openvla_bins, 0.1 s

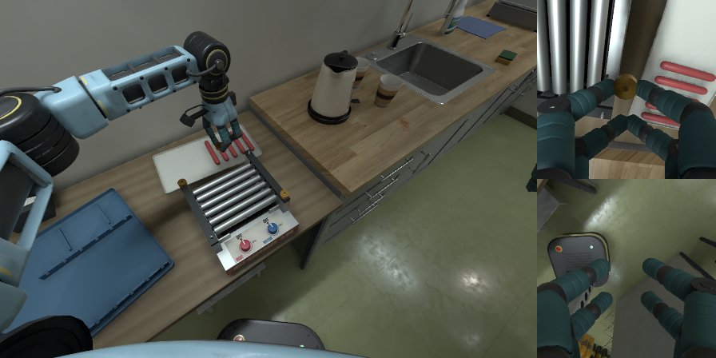R 408 25 324, 0 58 81, 99 10 -8, 28, tips 18 -22 131, 19 22 131, -19 22 131, -19 -22 131. L -116 -101 618, 0 59 80, -69 -58 43, 14, tips 18 14 130, 19 -16 131, -19 -4 127, -19 6 127. Base. Camera 1346, 0 -59 -81

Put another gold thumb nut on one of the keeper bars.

128 128 128 128 128 128 65 128 128 128 128 128 128 128 128 128 128 128 128 141 127 133 128 128 128 0 128 128 128 128 128 128 128 128 128 128 128 128 128 128 128
